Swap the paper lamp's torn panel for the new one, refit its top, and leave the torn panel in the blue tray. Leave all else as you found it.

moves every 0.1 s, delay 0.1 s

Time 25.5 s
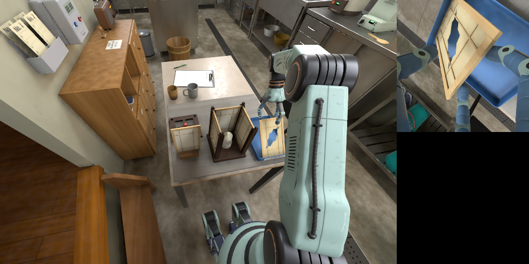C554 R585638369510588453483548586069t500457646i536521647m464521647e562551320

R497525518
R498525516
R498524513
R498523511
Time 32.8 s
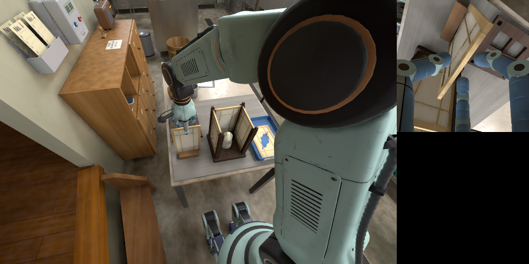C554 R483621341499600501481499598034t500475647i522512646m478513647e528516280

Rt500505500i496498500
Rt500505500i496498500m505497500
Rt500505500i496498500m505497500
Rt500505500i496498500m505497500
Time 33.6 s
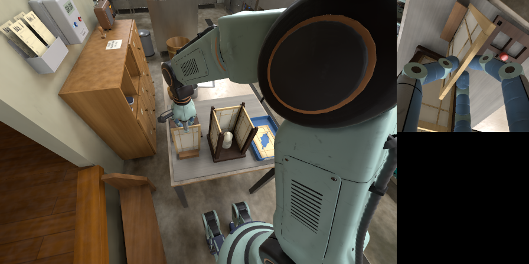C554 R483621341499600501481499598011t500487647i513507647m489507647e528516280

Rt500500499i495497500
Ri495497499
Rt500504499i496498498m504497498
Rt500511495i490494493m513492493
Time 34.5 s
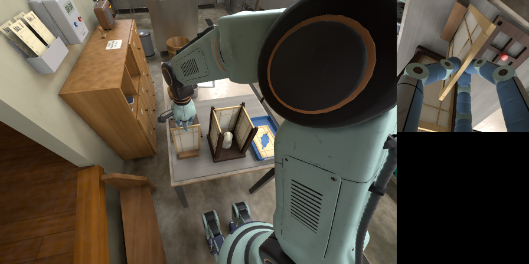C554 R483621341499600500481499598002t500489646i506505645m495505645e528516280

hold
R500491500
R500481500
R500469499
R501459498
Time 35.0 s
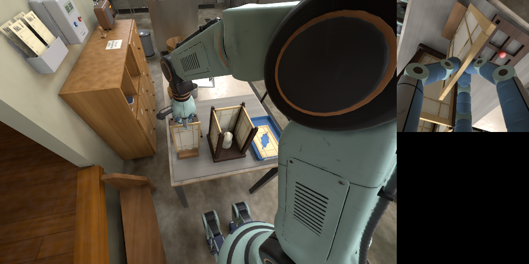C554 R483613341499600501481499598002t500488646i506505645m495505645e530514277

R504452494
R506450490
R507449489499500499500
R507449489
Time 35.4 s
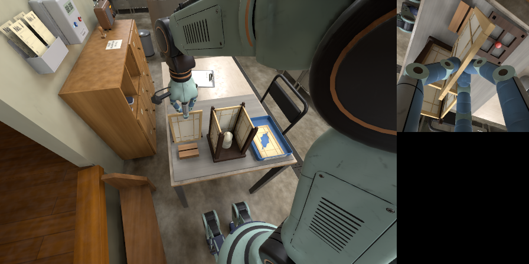C554 R485591338499600501481499598002t500488646i506505645m495505645e536510269

R507449489
R507449489
R509449489
R512451490
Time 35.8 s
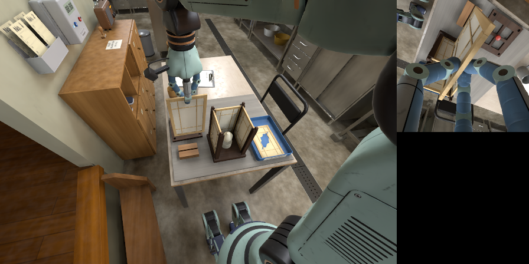C554 R488572333500600500481499598002t500488646i506505645m495505645e539508264

R523458492
R535469495
R546483498
R551495501
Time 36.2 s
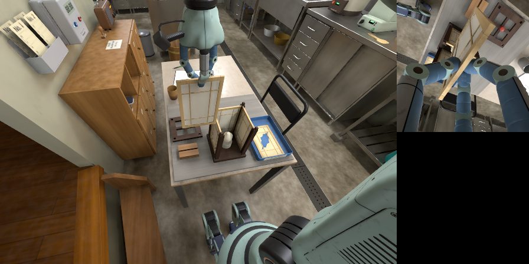C554 R503555330499600500480500598002t500488646i506505645m495505645e545505255

R553501502
R554502503500500500500
R553503503
R549505503
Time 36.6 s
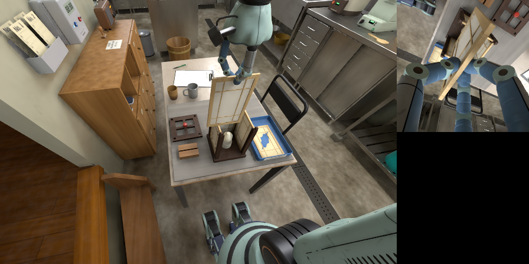C554 R526555332498600500480499598002t500488646i506505645m495505645e547504248

R535512502
R518518502
R506513501
R501505501
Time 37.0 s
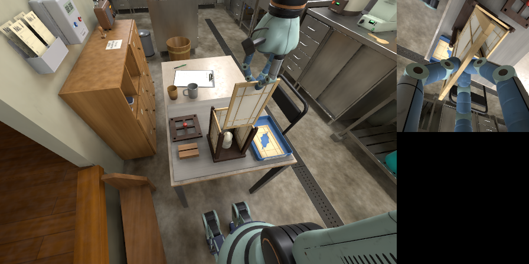C554 R536560332499600500480500598002t500488646i506505645m495505645e546504246

hold
R500500500
hold
R500501500499500499500
R499503501498500499500
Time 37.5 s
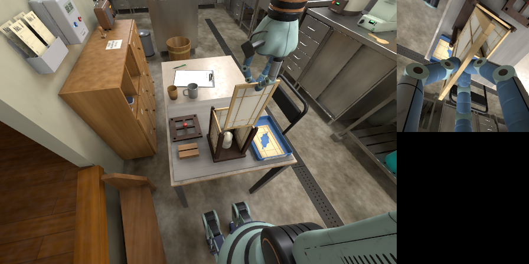C554 R536561332500600500481500598002t500488646i506505645m495505645e546504246

R499505502497500499500
R499506502
R500507501
R500508499
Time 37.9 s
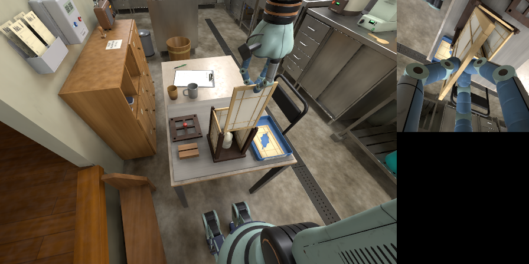C554 R535563333501600497480503598002t500488646i506505645m495505645e546504249

R500505499
hold
hold
R501502500
R501503500
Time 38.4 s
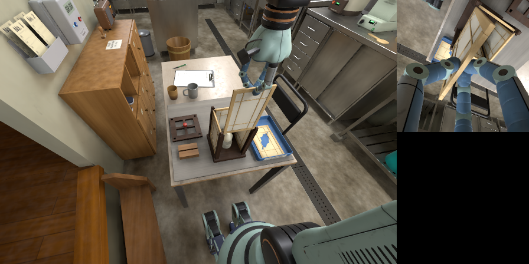C554 R535565333501600497481503598002t500488646i506505645m495505645e546504248

R500504500
R500505500
R500504500499500500500
hold
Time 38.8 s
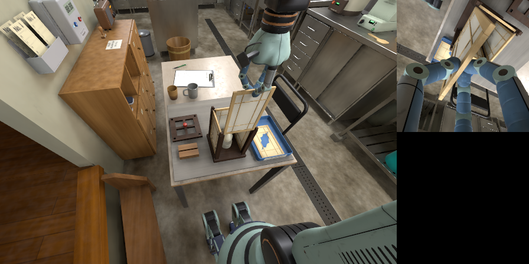C554 R536567333501600497481503598002t500488646i506505645m495505645e546504249

hold
hold
R500512499
R500526500
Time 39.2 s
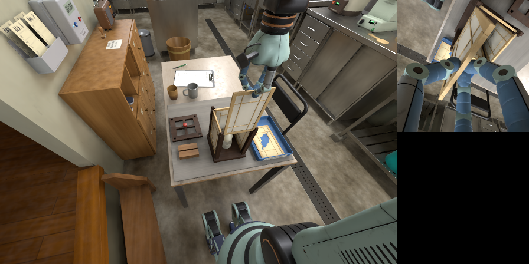C554 R536567333501600496481504598002t500488646i506505645m495505645e546504249

R500534501
R500538500
R500540499
R500540500
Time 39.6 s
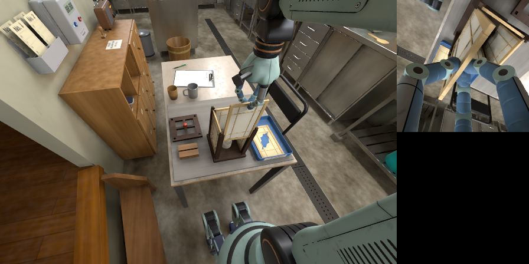C554 R536583333501600496481504598002t500488646i506505645m495505645e546505251

R500539500
R500539500
R500540500
R500539500
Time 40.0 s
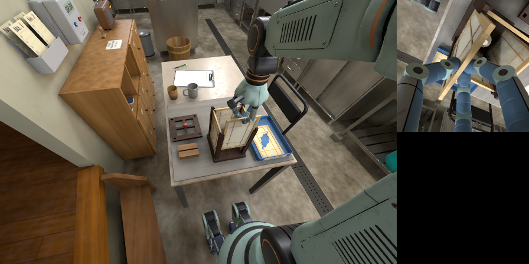C554 R536601333501600496481504598002t500488646i506505645m495505645e545506256

R499536500
R499530500
R500520499
R500512499
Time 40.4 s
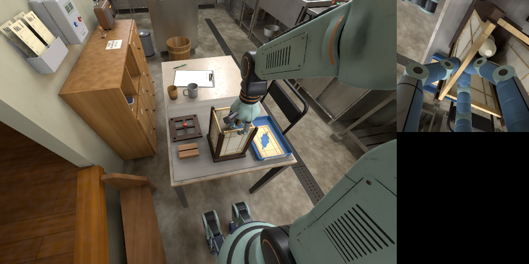C554 R535616333501600496481504598002t500488646i506505645m495505645e544507262

R500505500
hold
Rm517488487
hold
Ri483489487
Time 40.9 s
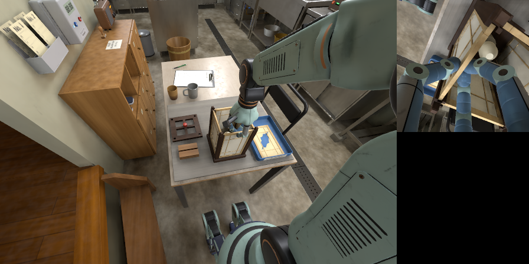C554 R535617333501600496481504598002t500488646i506505645m495505645e544507263

Rt500510494i490493492m510493492
Rt500497498i505501499m495501499
Rt500488500i515507502m485507502
Rt500487500i515507502m484507502
Rt500489502i513507503m486507503
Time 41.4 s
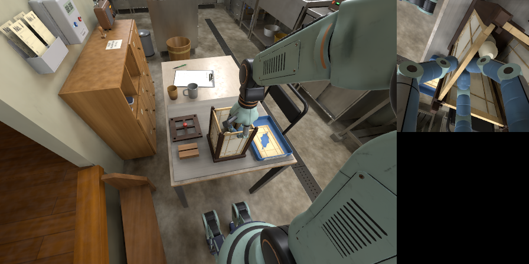C554 R535617333501600496481504598023t500479646i516509646m484509646e544507263

Rt500496501i506503501m493503501
Rm498501500
hold
hold
R500498500
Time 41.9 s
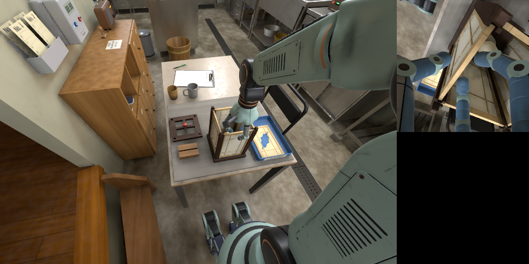C554 R535617333501600496481504598034t500475647i522513647m478512646e544507263

R500486500
R499472501
R492462506
R483461514
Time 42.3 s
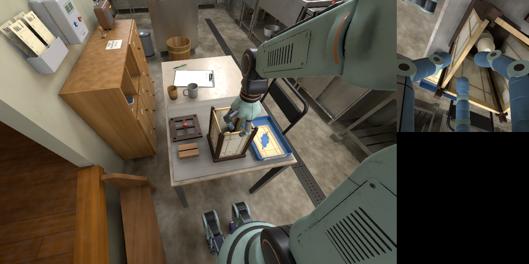C554 R534607334501600497481503598034t500475647i522512647m479512646e544506259

R471476524500499500500
R461492532501499500500
R457500535
R456501535
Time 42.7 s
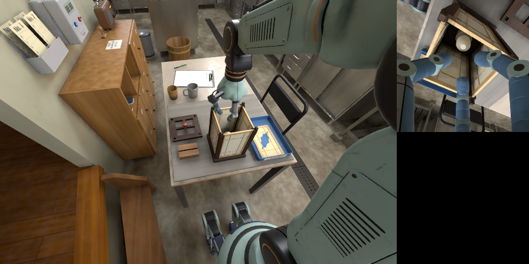C554 R519600346501600497480503598034t500475647i522512647m479512646e541509269

R456501535501500501500
R456502535
R456502535502499501500
R456502535
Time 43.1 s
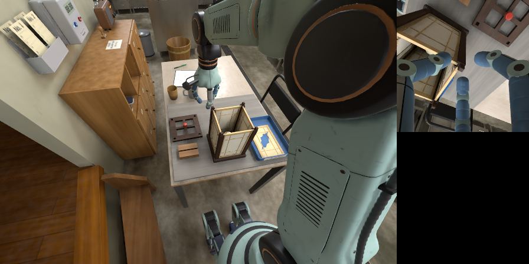C554 R499600361501600498479502598034t500475647i522512647m479512646e533517285

R456505534
R458512533
R464525530502500501500
R472538524
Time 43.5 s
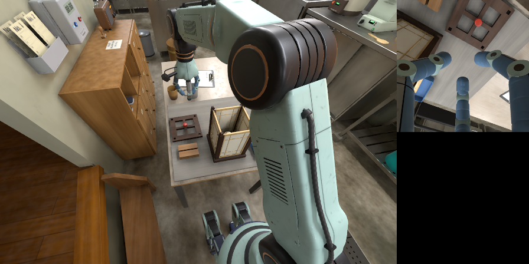C554 R482605375501600499479501598034t500475647i522512647m479512646e522531299

R482548514
R491555507
R498556503
R500556500
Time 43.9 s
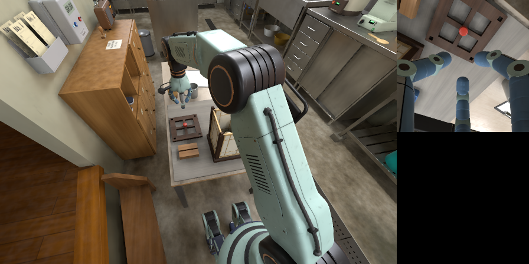C554 R476628379501600500479500598034t500475647i522512647m479512646e517541306

R500556500
R500554500
R501544500
R501531499
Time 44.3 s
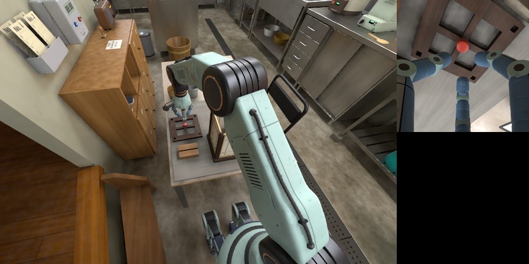C554 R476650379500600500479500598034t500475647i522512647m479512646e514549311

R500515499
R500505500500499500500
R500500500
hold
